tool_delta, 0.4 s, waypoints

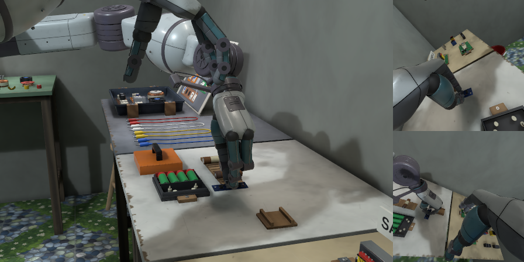R -37 104 731, 0 100 0, 100 0 -3, 119, tips 21 -14 152, 30 130 154, 6 130 155. L 68 328 842, 1 100 -3, -34 4 94, 1, tips 22 -42 153, 24 -72 155, 9 -55 83. Camera 395, 0 27 96, 100 1 0

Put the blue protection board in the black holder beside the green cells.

R499500500500500500500t500500500i500500500 L562588500491501499499t501496499i501505499m500499499
